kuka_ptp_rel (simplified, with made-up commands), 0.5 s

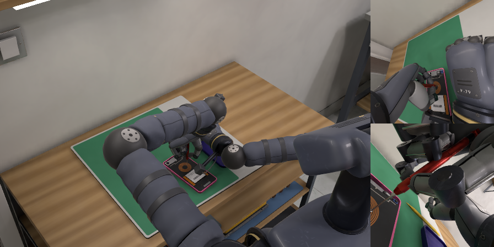R joints 68 18 -91 89 -21 -64 82, 688 13 835, 77 -5 -64, 62 31 73, 0, tips 35 65 102, 21 42 64, 5 40 64, -10 38 59, -22 38 55. L joints 103 19 -109 91 80 -90 116, 558 87 845, -17 -8 -98, -69 -70 18, 0, tips 18 -36 107, 18 -57 108, 6 -45 63, -11 -43 56, -22 -42 51. Torso joints 560. Base. Camera -283 470 1796, 69 -31 -66, -39 -92 2

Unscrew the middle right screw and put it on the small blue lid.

L: PTP_REL {A1 -1.47, A2 -2.73, A3 1.32, A4 -5.18, A5 4.37, A6 -6.13, A7 13.44}
